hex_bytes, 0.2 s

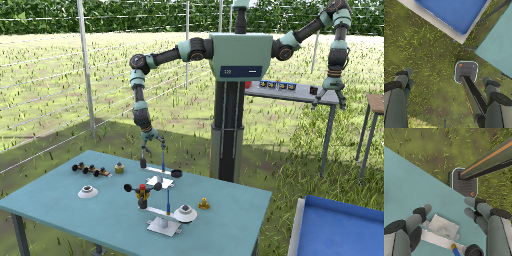R -191 737 1567, 23 92 33, 94 -30 16, 62, tips 0 -40 146, 12 39 147, -12 39 146. L 660 433 1420, 0 100 0, -99 0 -10, 126, tips 0 75 145, 12 -74 147, -12 -74 147. Base. Camera 885, 1 36 93, 100 -2 0

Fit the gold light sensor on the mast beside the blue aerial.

8FE5EC8BA7CE764952818800800800800800800800800800800800800800800800000800800800800800800800800800800800800
